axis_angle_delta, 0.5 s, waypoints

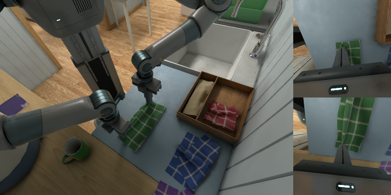R 492 -84 44, 0 1 -100, 92 39 0, 2. L 413 117 45, 0 0 -100, 92 39 0, 2. Base. Camera 802 -78 669, -54 25 -81, 55 83 -11

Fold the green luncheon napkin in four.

right position: 0.3 0.2 -2.2; rotation: -0.55 0.73 -0.41 0.1; gripper: 0.3
left position: 0.3 0.2 -2.3; rotation: -0.71 0.35 -0.61 0.1; gripper: 0.0
base: 0.0 0.0 0.0
